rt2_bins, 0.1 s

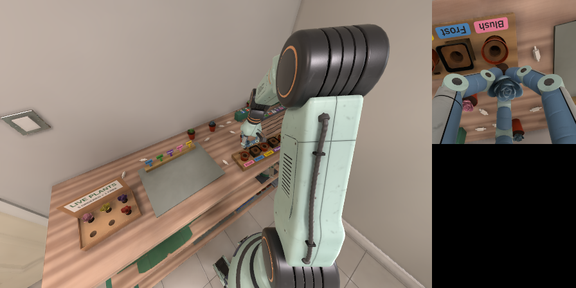R 378 -240 1004, 4 6 -100, 66 75 7, 6, tips 0 -11 146, 9 5 146, -10 6 146. Base. Head -33 46. Camera 39 166 1534, 58 -38 -72, -55 -84 0

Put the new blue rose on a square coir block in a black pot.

0 126 111 127 128 128 128 255 128 128 128 128 128 128 128 128 128 128 128 128 128 128
